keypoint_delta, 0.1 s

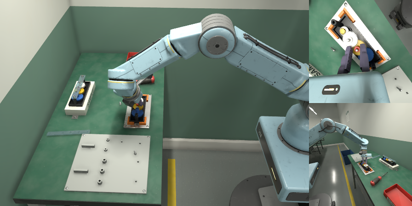R -57 691 819, 26 87 42, 85 0 -53, 20. Base. Camera 741, 0 65 76, 100 0 0

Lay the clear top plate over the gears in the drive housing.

R500498500
